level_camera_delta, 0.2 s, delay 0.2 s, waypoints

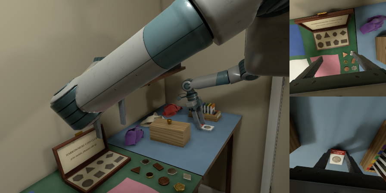R 302 572 1171, 25 95 -17, 57 0 82, 59. L -166 372 793, 0 100 0, 60 0 80, 128. Base. Camera 589, -2 30 95, 100 8 0

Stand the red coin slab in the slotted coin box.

R510459496500500500494 L500500500500500500500 B500500500
